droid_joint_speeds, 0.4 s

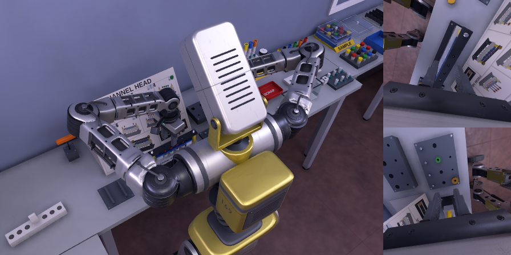R joints 103 59 -111 129 -91 78 -23, 335 -211 183, 0 0 -100, -100 -4 0, 28. L joints 99 21 -105 115 93 -76 16, 339 31 181, -1 0 -100, 97 24 -1, 37. Torso joints 466. Base. Camera -383 428 1216, 54 -37 -76, -53 -84 3

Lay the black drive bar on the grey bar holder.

[0.02, 0.00, -0.03, 0.00, 0.01, -0.01, 0.02, 0.75, -0.14, -0.22, -0.14, -0.24, -0.13, 0.14, -0.44, 0.67, 0.001, 0.000, 0.000, 0.000]
